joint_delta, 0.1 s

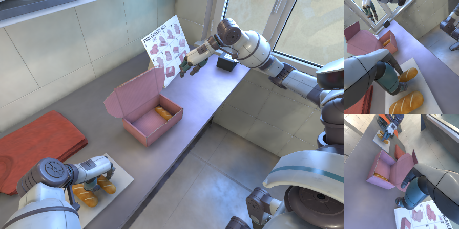R joints 92 43 -38 117 74 -76 -23, 726 -101 202, 37 3 -93, 25 96 13, 22, tips 22 29 153, 23 87 155, 8 54 93. L joints 95 86 -66 105 121 -64 -73, 608 460 47, 8 -1 -100, -17 99 -2, 17, tips 21 -30 152, 23 -81 154, 9 -55 80. Torso joints 290. Camera 237 505 738, 47 -49 -73, -69 -72 4

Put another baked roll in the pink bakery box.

R500500500500500500500499t500500500i500500500m500500500 L522502531507503460534485t501492498i501508498m500499498
